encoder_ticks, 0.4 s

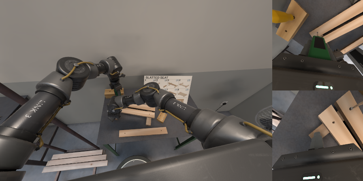R joints 68 -14 -115 63 -51 -30 -59, 515 99 39, 37 11 -92, 66 -73 18, 0. L joints 92 -9 -128 45 -62 27 86, 638 53 193, 0 0 -100, -90 -43 0, 42. Torso joints 896. Base. Camera 126 -14 770, 66 -12 -74, -17 -98 0
2823,1892,737,2769,1464,1703,1375,0,3091,1944,591,2561,1345,2359,3030,42,896,0,0,2048

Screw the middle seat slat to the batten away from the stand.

2811,1883,728,2730,1478,1723,1352,0,3063,1919,555,2491,1357,2394,3007,32,895,0,0,2048
